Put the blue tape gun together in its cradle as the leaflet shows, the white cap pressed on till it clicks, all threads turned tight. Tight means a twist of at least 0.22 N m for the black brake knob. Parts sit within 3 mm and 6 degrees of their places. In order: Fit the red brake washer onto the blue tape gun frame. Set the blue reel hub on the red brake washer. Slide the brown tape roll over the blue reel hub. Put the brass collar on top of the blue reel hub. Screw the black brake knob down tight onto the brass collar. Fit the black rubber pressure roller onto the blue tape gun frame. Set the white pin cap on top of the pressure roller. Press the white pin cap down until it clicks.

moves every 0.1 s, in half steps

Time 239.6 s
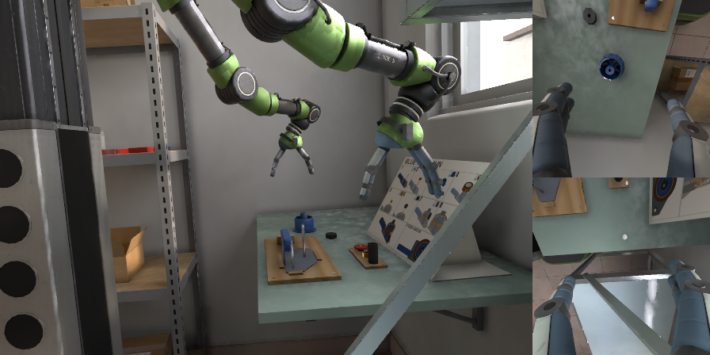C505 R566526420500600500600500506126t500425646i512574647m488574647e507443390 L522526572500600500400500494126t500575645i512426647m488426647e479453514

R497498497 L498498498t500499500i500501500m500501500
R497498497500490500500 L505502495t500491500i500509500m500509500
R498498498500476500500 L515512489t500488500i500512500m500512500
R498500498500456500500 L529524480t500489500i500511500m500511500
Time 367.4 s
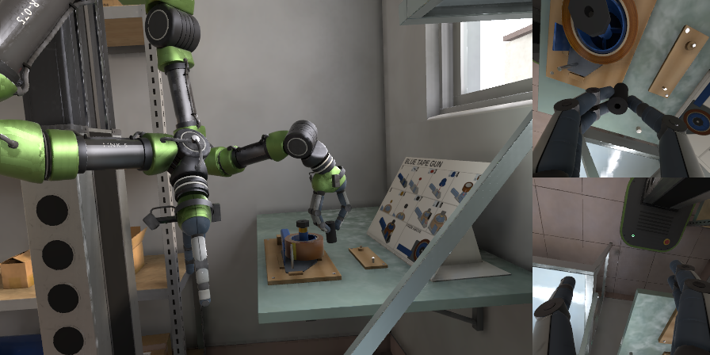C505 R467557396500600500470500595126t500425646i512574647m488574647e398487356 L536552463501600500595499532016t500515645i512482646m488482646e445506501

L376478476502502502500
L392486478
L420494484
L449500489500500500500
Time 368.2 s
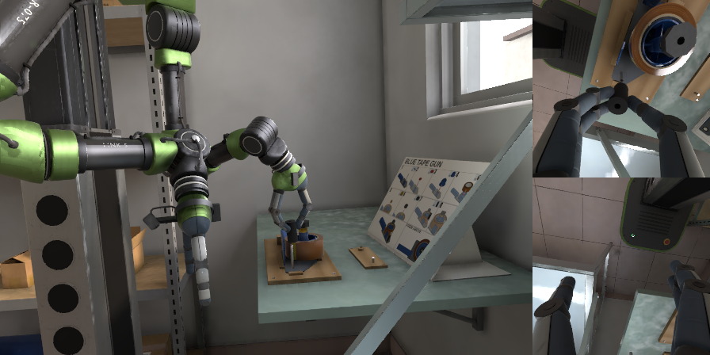C505 R467557396500600500470500595126t500425646i512574647m488574647e398487356 L513549459501600500595499531016t500515645i512482646m488482646e432506510

hold
hold
hold
hold
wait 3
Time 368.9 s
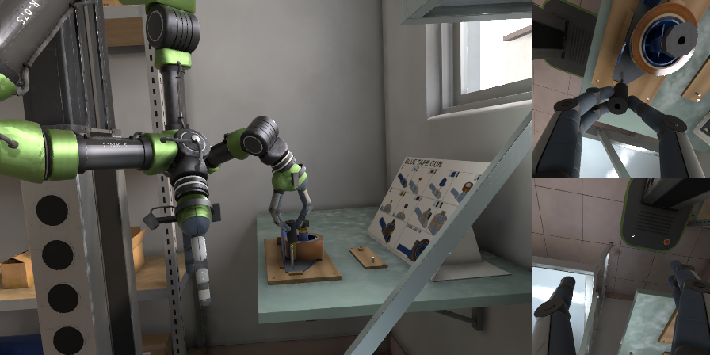C505 R467557396500600500470500595126t500425646i512574647m488574647e398487356 L513549459500600500595500531016t500515645i512482646m488482646e432506509

L500502510500500502500
L498504520497500503500
L497504522
L496504518499500504500
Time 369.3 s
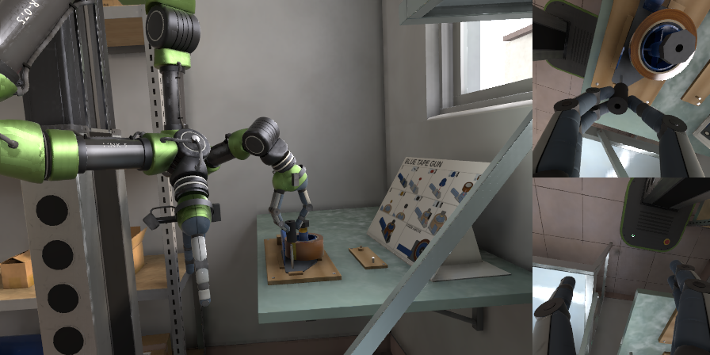C505 R467557396500600500470500595126t500425646i512574647m488574647e398487356 L513550461498600499595502531016t500515645i512482646m488482646e431506510

L498506510500500502500
L499512506
L500518502
L498522502t500493498m500507498
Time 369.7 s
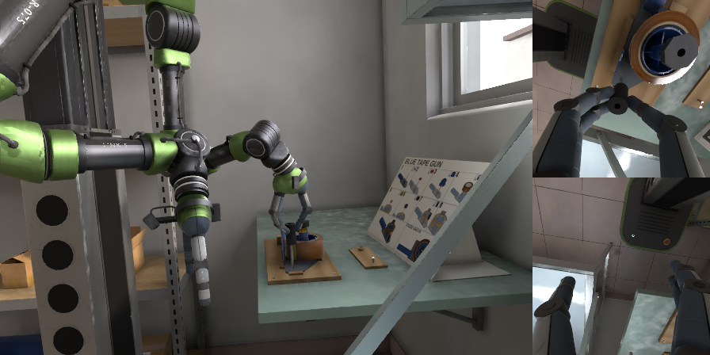C505 R467557396500600500470500595126t500425646i512574647m488574647e398487356 L513552462497600499595503531016t500515645i512482646m488482646e431506510

hold
hold
L500502500
hold
hold
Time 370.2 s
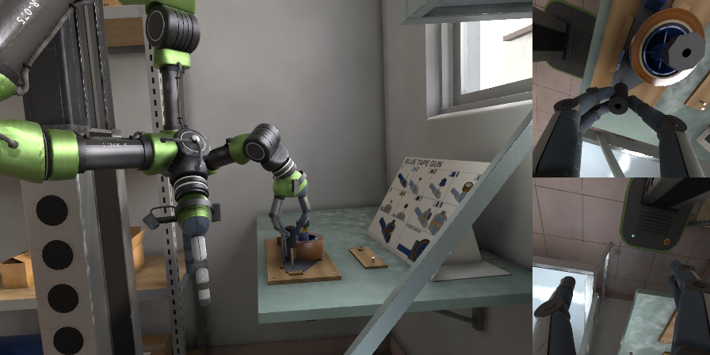C505 R467557396500600500470500595126t500425646i512574647m488574647e398487356 L513554462497600499595503531016t500516645i512483646m488482646e430506511

hold
L500520502500500502500
L502542502497500503500
L501562504497500505500
L503566505494500507500
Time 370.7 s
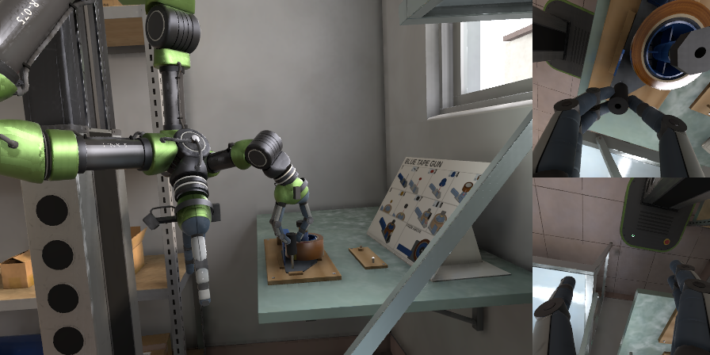C505 R467557396500600500470500595126t500425646i512574647m488574647e398487356 L513558462496600499595504531016t500516645i512483646m488482646e431506510

L502556502
L502540502
L500522502
L500510502
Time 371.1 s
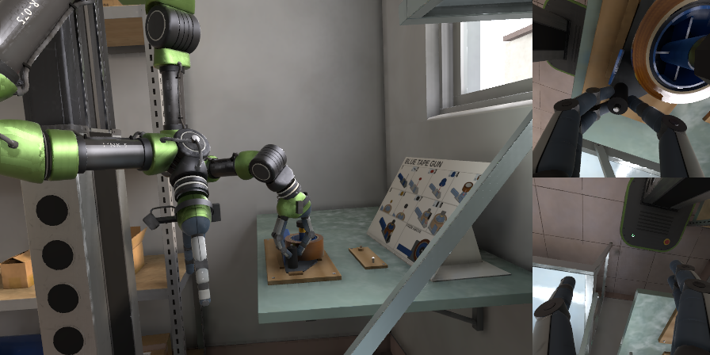C505 R467557396500600500470500595126t500425646i512574647m488574647e398487356 L513568462493600496595508531016t500515645i512482646m488482646e431506510

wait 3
Lt500495498i500505498m500505498
L500498502t500498499i500502499m500502499
L500496502t500501500i500499500m500499500
L500492500t500502500i500498500m500498500
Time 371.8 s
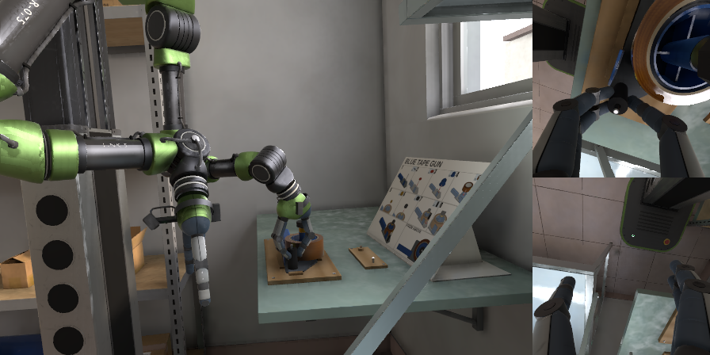C505 R467557396500600500470500595126t500425646i512574647m488574647e398487356 L513568462493600496595507531018t500516645i512481646m488481647e431506510

L500474500t500503500i500497500m500497500
L500454500t500504500i500496500m500496500
L509438496500504500500t500509500i500492500m500492500
L523434487500510500500t500508500i500495500m500495500
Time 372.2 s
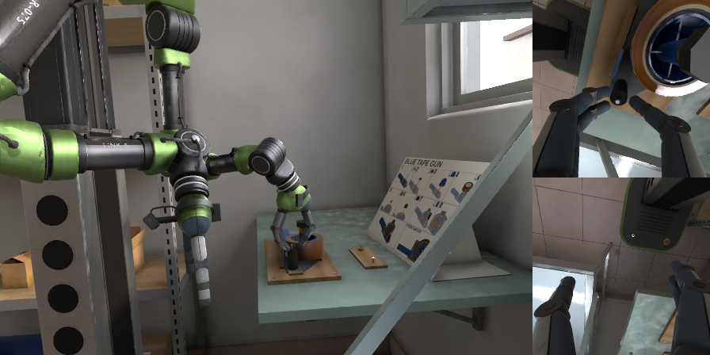C505 R467557396500600500470500595126t500425646i512574647m488574647e398487356 L514562462493600496595507530027t500521645i512477646m488477647e431506510

L549444472500516498500
L575462457503520497500
L594484445503524497500t500501500
L604498439501524496500
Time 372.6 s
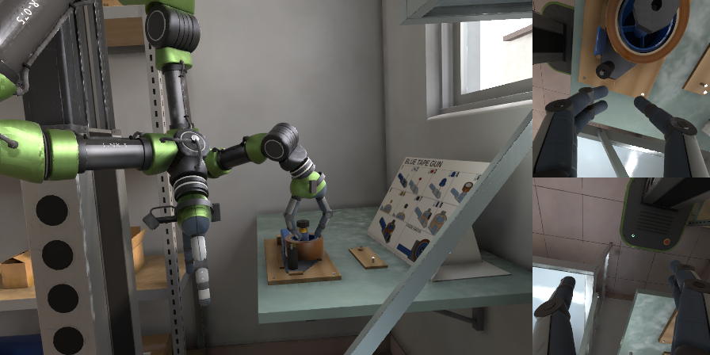C505 R467557396500600500470500595126t500425646i512574647m488574647e398487356 L525554456495600498598506520036t500527645i512474646m488474647e441506503

L606510438501526496500
L606518440501526496500
L603526441499526496500
L603530441499524496500
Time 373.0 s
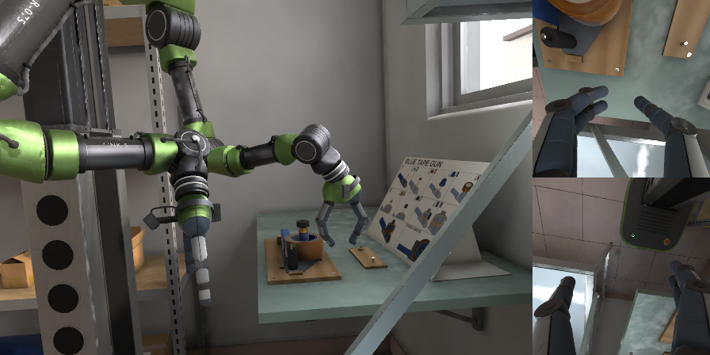C505 R467557396500600500470500595126t500425646i512574647m488574647e398487356 L541557446496600500600504506036t500527645i512474646m488474647e457503492

L603536443499524494500
L601540443499526494500
L594546447499524494500
L583548451499522496500
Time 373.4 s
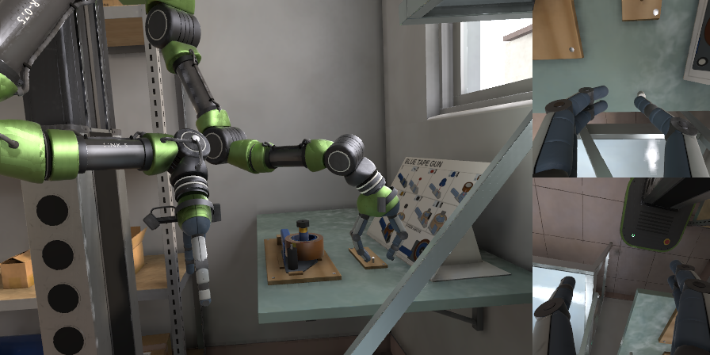C505 R467557396500600500470500595126t500425646i512574647m488574647e398487356 L561564434498600501599502489036t500527645i512474646m488474647e473496482

L561546464499518496500
L538540478499514496500
L516526491
L505512497498504498500
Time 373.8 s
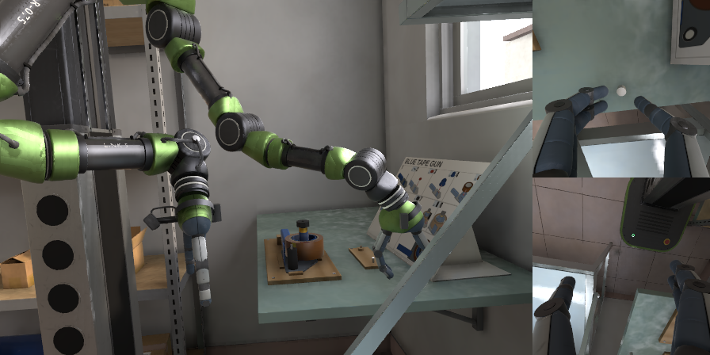C505 R467557396500600500470500595126t500425646i512574647m488574647e399487356 L570572429500600501598500480036t500527645i512474646m488474647e483489476

L500502502
hold
hold
hold
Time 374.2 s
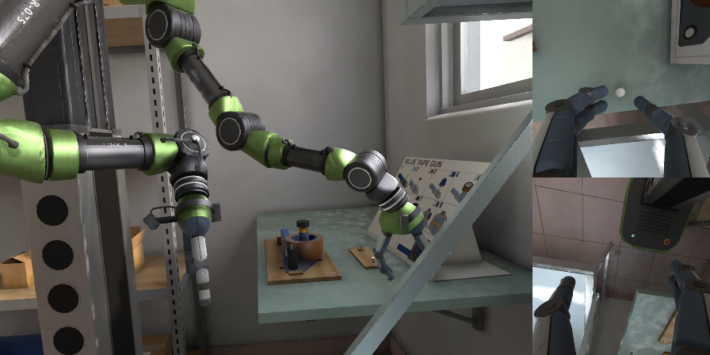C505 R467557396500600500470500595126t500425646i512574647m488574647e398487356 L570572429500600500598500480036t500527645i512474646m488474647e483489476

L498514502
L496530501
L496538501
L498534502498500500500
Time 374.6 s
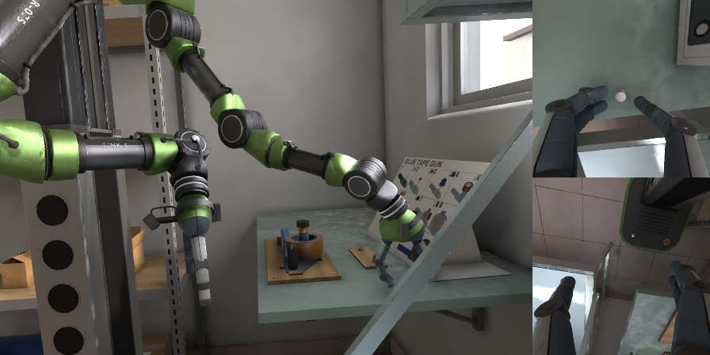C505 R467557396500600500470500595126t500425646i512574647m488574647e398487356 L570577429500600500598500480036t500527645i512474646m488474647e485488475

L498522502
L500510502
hold
hold
hold
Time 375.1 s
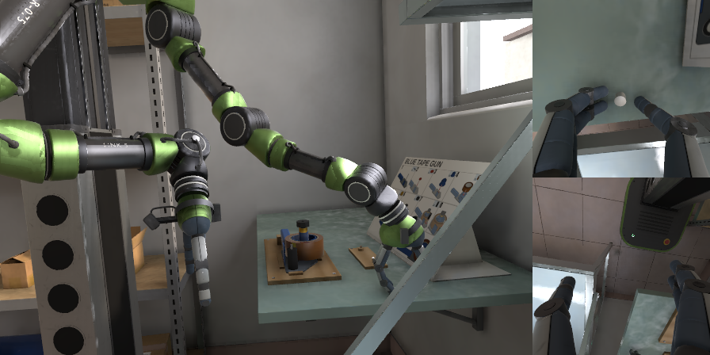C505 R467557396500600500470500595126t500425646i512574647m488574647e399487356 L570579429500600499598500480036t500527645i512474646m488474647e486486474

hold
hold
L497498503
Lm500501500
hold
L498498502
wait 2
Lt500495500i500505500m500505500
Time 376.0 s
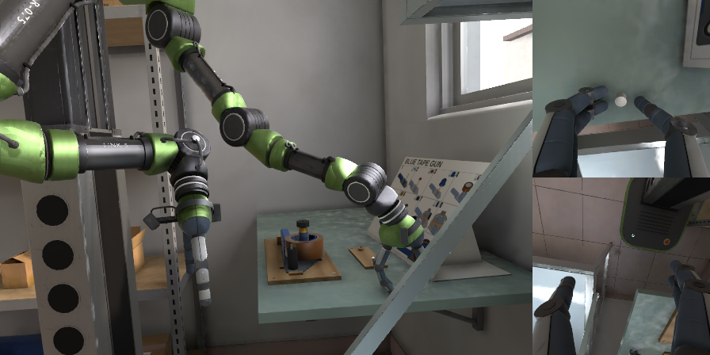C505 R467557396500600500470500595126t500425646i512574647m488574647e398487356 L570579429500600499598500480035t500527645i512474646m488475647e486487474

L498498502
Lt500495500m500505500
Lt500495500i500505500m500505500
Lt500495500i500505500m500505500
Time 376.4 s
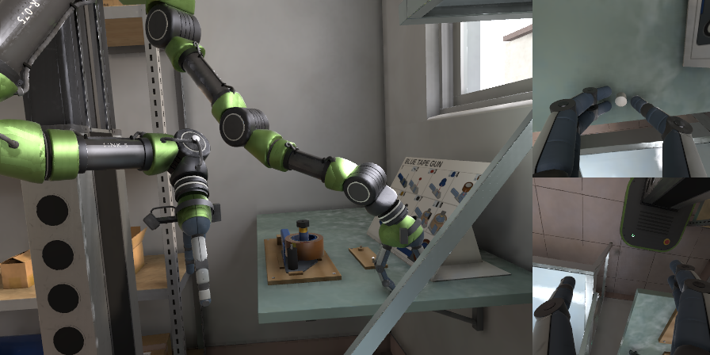C505 R467557396500600500470500595126t500425646i512574647m488574647e398487356 L570579429500600499598500480024t500521645i512479646m488480647e486487474

Lt500495500i500505500m500505500
Lt500495500i500505500m500505500
Lt500495500i500505500m500505500
Lt500495500i500505500m500505500
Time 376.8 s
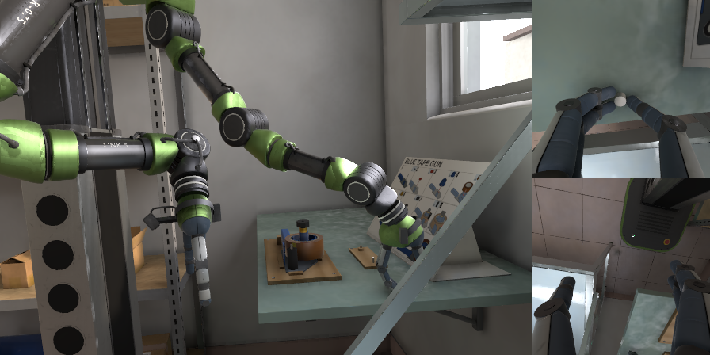C505 R467557396500600500470500595126t500425646i512574647m488574647e398487356 L570579429500600499598500480012t500515645i512485647m488486647e486487474

Lt500495500i500505500m500505500
Lt500499500i500505500m500505500
Lt500498499i500501499m500502499
Lt500495498i500503498m500503498
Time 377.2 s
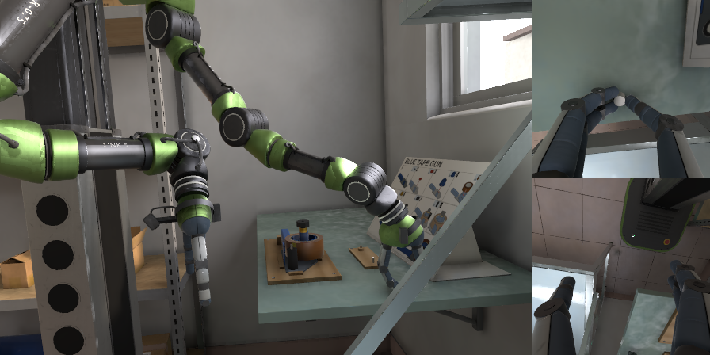C505 R467557396500600500470500595126t500425646i512574647m488574647e398487356 L570579429500600499598500480008t500513646i512488647m488489647e486487474

Lt500491496i500505497m500505497
L495488503500498500500t500491496i500506498m500506497
L488470508500494500500
L467454517500490500500m500506498
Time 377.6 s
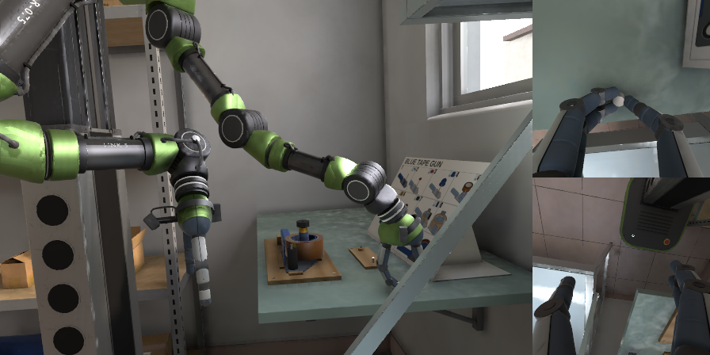C505 R467557396500600500470500595126t500425646i512574647m488574647e398487356 L569577429500600500598500481005t500511645i512488646m488489646e484488475

L442444532500484500500
L418442545500478500500
L404442554500474500500
L395446558500474500500
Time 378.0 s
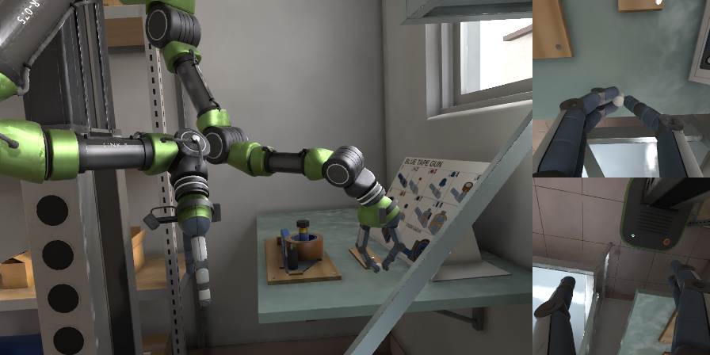C505 R467557396500600500470500595126t500425646i512574647m488574647e398487356 L558568436500600499600499492005t500511645i512488646m488489646e469499484

L392452560502474500500
L390456560502474500500
L392460562502472500500
L390464562500472502500
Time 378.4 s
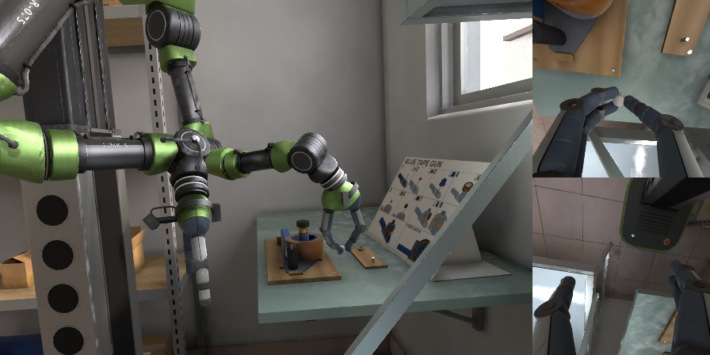C505 R467557396500600500470500595126t500425646i512574647m488574647e398487356 L542561445501600500600499506005t500511645i512488646m488489646e451505495

L390468563500472502500
L390474562500474502500
L395482558502476500500
L413492548502480500500
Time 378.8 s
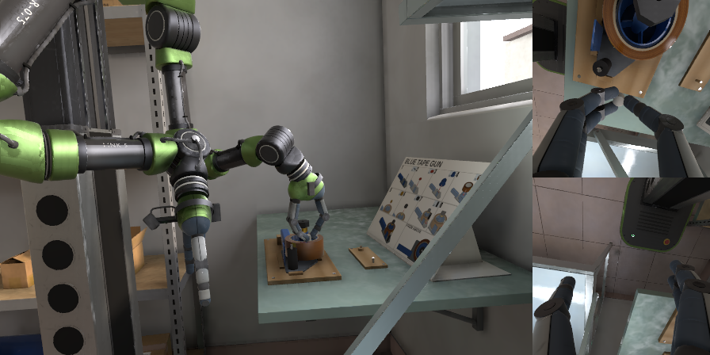C505 R467557396500600500470500595126t500425646i512574647m488574647e398487356 L521555457501600499597499524005t500511645i512488646m488489646e436506506

L439504536502484500500
L463510520
L481512512500494502500
L490506506
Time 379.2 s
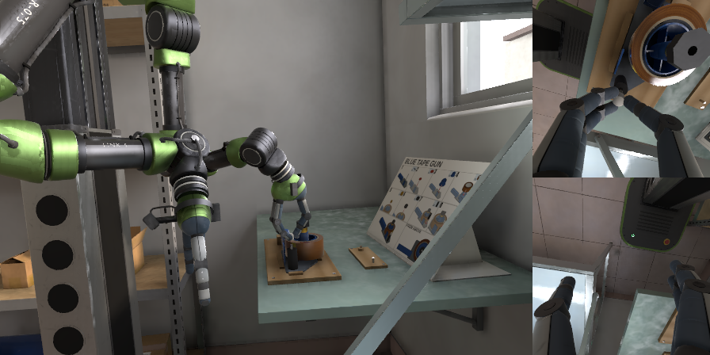C505 R467557396500600500470500595126t500425646i512574647m488574647e398487356 L512556462501600500595499531005t500511645i512488646m488489646e429506512

Lt500494498i500507497
L498500502
hold
hold
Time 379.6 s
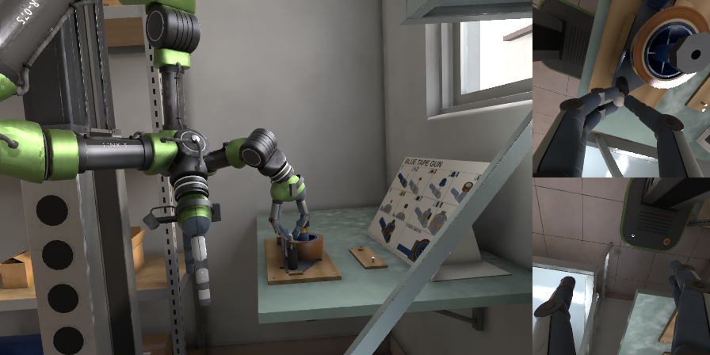C505 R467557396500600500470500595126t500425646i512574647m488574647e398487356 L512556462500600500595500531005t500512645i512489646m488489646e429506512

hold
L500500500
hold
L500500500
L500500500
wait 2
L502504502
L505506503
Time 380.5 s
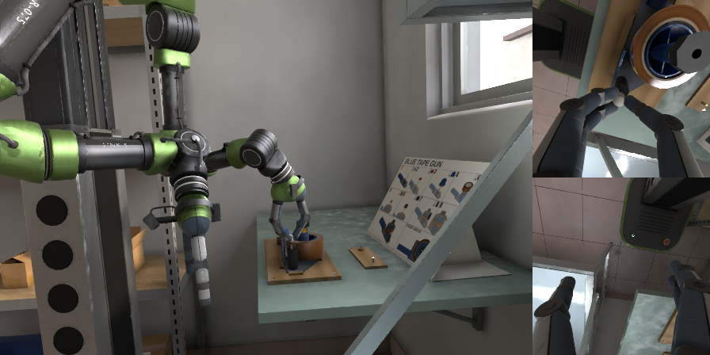C505 R467557396500600500470500595126t500425646i512574647m488574647e398487356 L512557462500600500595500531005t500512645i512489646m488489646e429506512

L505510503
L504514501
L500520500
L500524500
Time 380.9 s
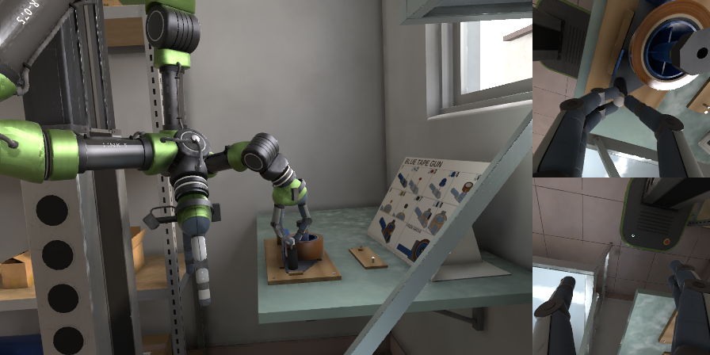C505 R467557396500600500470500595126t500425646i512574647m488574647e398487356 L513559462500600500595500531005t500512645i512489646m488489646e430506511

L498520502
hold
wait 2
L500500502t500496499i500503499m500503499
L500498502t500499500i500500501m500500501
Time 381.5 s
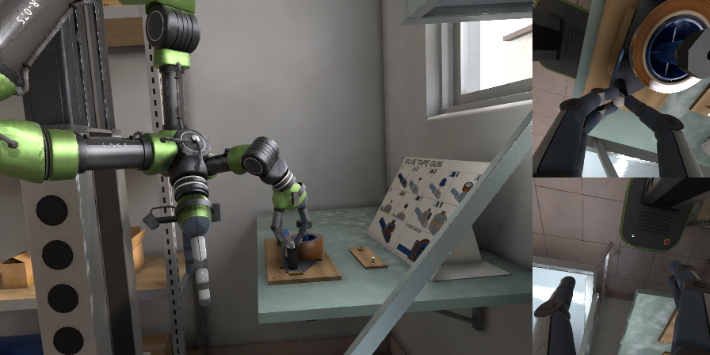C505 R467557396500600500470500595126t500425646i512574647m488574647e398487356 L513562462500600500595500531005t500512645i512489646m488489646e429506511

Lt500502500i500498500m500498500
L500496500t500503500i500497500m500497500
L498488500t500504499i500496499m500496499
L496480499t500507500i500493500m500492500
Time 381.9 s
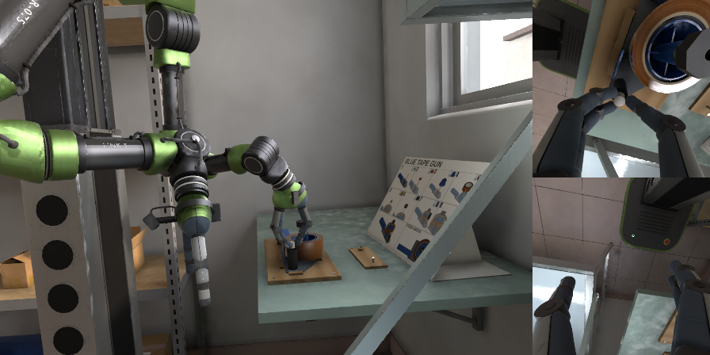C505 R467557396500600500470500595126t500425646i512574647m488574647e398487356 L513561462500600500595500531012t500515645i512486646m488486647e430506511

L494476499i500495500m500494500
L494478499
hold
Li500499500
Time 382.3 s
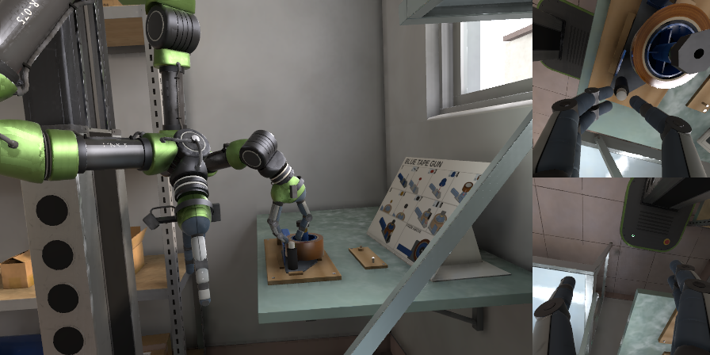C505 R467557396500600500470500595126t500425646i512574647m488574647e398487356 L512557462500600500595500531023t500521645i512481646m488481647e429506512

L498498502
hold
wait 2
Lt500495500i500504500m500505500
hold
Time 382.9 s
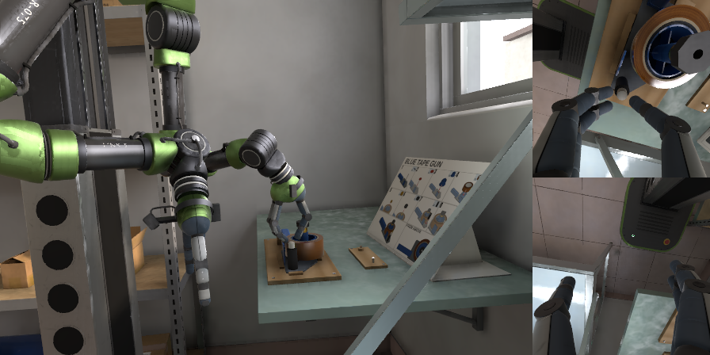C505 R467557396500600500470500595126t500425646i512574647m488574647e398487356 L512557462500600500595500531019t500518645i512482646m488482647e429506512

Li500504500m500505500
Lt500495500i500504500m500505500
Lt500495500i500504500m500505500
Lt500495500i500504500m500505500
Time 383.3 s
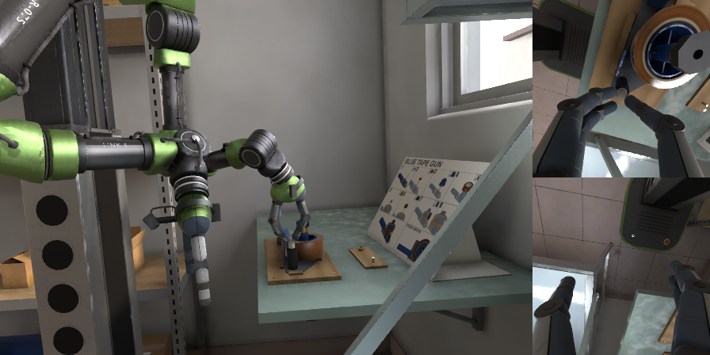C505 R467557396500600500470500595126t500425646i512574647m488574647e398487356 L512557462500600500595500531008t500513645i512486646m488488647e429506512

Lt500495500i500504500m500505500
Lt500495500i500504500m500505500
Lt500495500i500504500m500505500
Lt500496500i500504500m500504500
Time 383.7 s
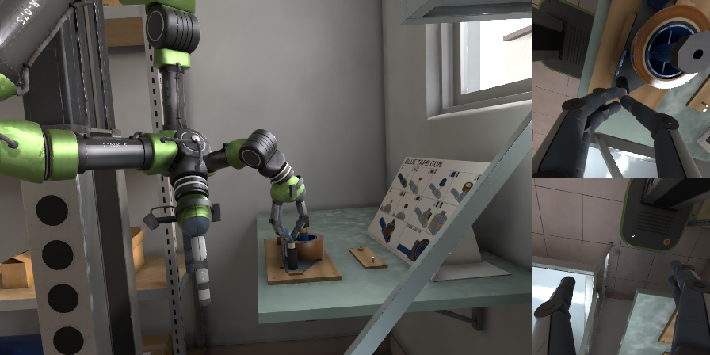C505 R467557396500600500470500595126t500425646i512574647m488574647e398487356 L512557462500600500595500531000t500507645i512491646m488494647e429506512

L500504500i500504500
L500512500i500504500
L500520500t500494497i500504498m500506497
L500524502t500487493i500508496m500511495
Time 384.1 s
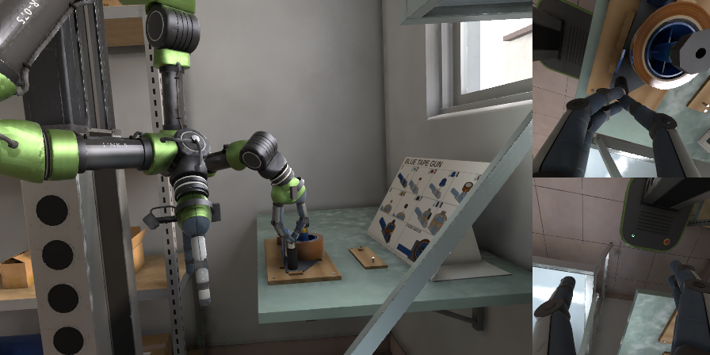C505 R467557396500600500470500595126t500425646i512574647m488574647e398487356 L512558462501600500595499531000t500505645i512494646m488496646e429506512

L496530501t500491496i500504498m500507497
L496538501t500495498i500503499m500503499
L494540501
hold
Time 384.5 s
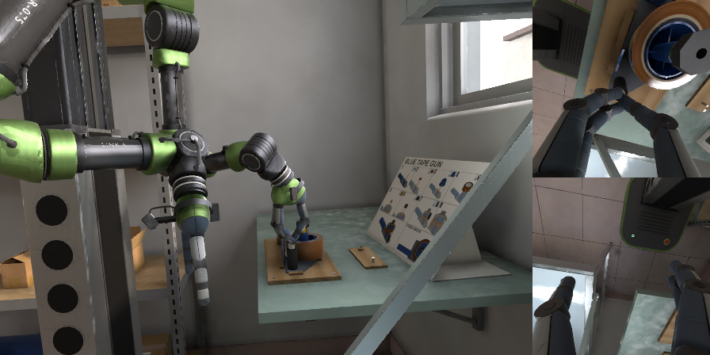C505 R466557396500600500470500595126t500425646i512574647m488574647e399486356 L513559462502600500595498531000t500505644i512493645m488498645e429506512

L494538501501500504500
hold
hold
hold
L494514501t500496500i500501501m500501500
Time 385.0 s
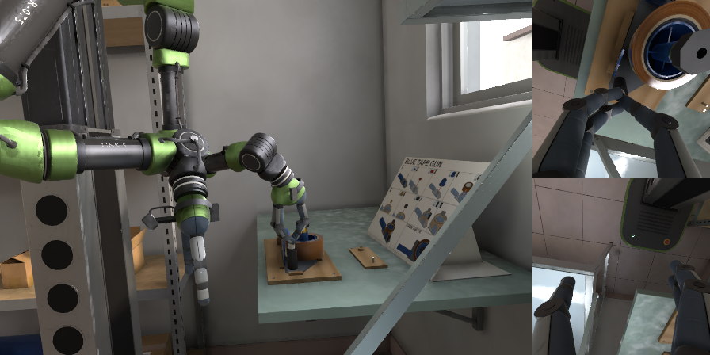C505 R466557396500600500470500595126t500425646i512574647m488574647e398487356 L513559462502600501595498531000t500505644i512493645m488498645e430506512

L494492501t500504501i500496502m500493501
L496486501t500512501i500489502m500485501
L498486502t500515501i500487501m500484501
hold
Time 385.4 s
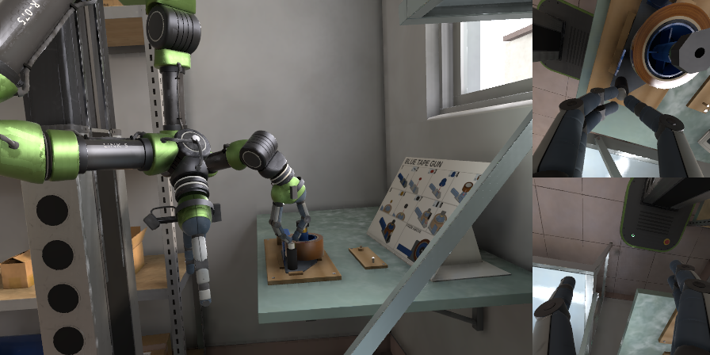C505 R467557396500600500470500595126t500425646i512574647m488574647e398487356 L512557462500600501595500531012t500515645i512485646m488487646e430506512

L498498502m500493500
L500508502
L502518502
L502524502
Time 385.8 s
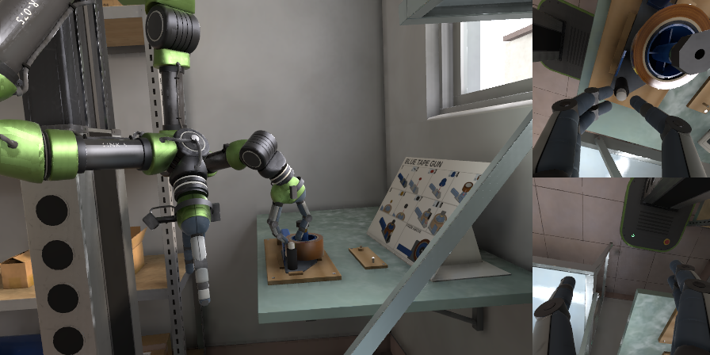C505 R467557396500600500470500595126t500425646i512574647m488574647e398487356 L512558462500600500595500531024t500521646i512480646m488480646e430506512

L502524500
L502516502
L500508502
hold
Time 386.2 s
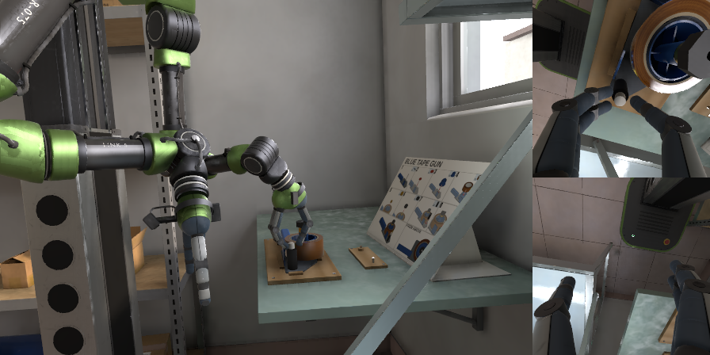C505 R467557396500600500470500595126t500425646i512574647m488574647e398487356 L512561462500600500595500531024t500521646i512480646m488480646e430506511

hold
L500500500t500495500i500505500m500505500
hold
Lt500495500i500505500
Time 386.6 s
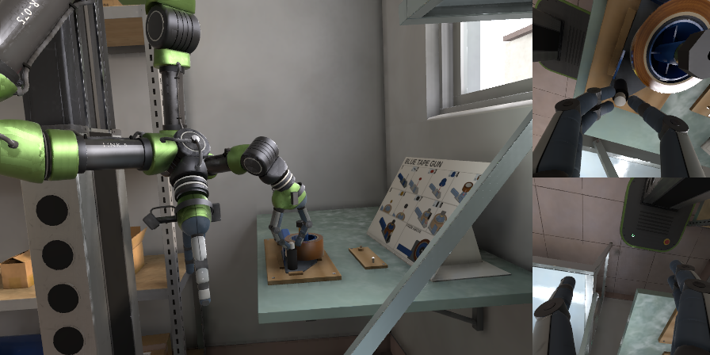C505 R467557396500600500470500595126t500425646i512574647m488574647e398487356 L512561462500600500595500531016t500517646i512484647m488484647e430506511

Lt500495500i500505500m500505500
Lt500495500i500505500m500505500
Lt500495500i500505500m500505500
Lt500500499i500505500m500505500
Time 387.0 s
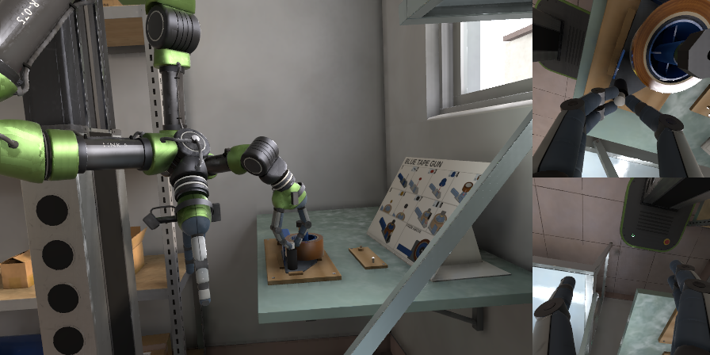C505 R467557396500600500470500595126t500425646i512574647m488574647e398487356 L512561462500600500595500531008t500514646i512489647m488488647e430506511

Lt500500499i500500499m500505500
Lt500495498i500503499m500502499
Lt500491497i500504498m500503498
Li500505498
Lm500504498
hold
L498496500
L498494500
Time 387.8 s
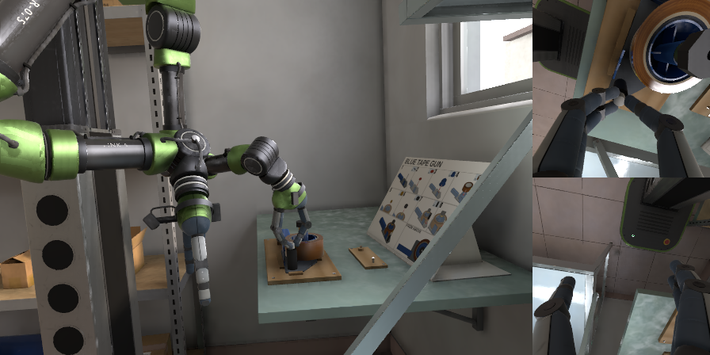C505 R467557396500600500470500595126t500425646i512574647m488574647e398487356 L512561462500600500595500531006t500512645i512489646m488489646e430506511

L500492500
L500492502t500492497i500506498m500505498
Lt500491497m500506498
L498494500
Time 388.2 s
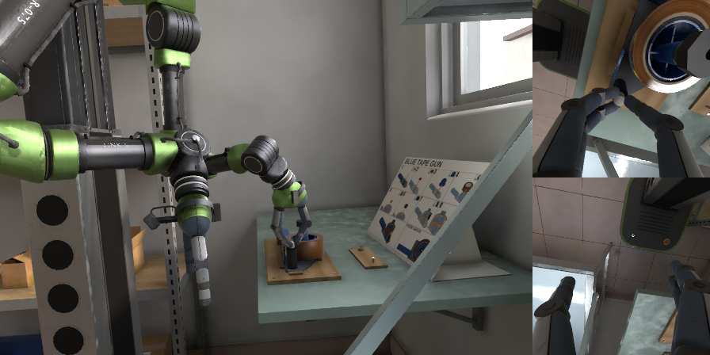C505 R467557396500600500470500595126t500425646i512574647m488574647e398487356 L513561462500600500595500531006t500512645i512489647m488489646e430506511

Li500507497
L498496500
hold
Lt500493497i500505498m500504498
L498500500t500498499i500502499m500501499
L498502502t500501500i500499500m500499500
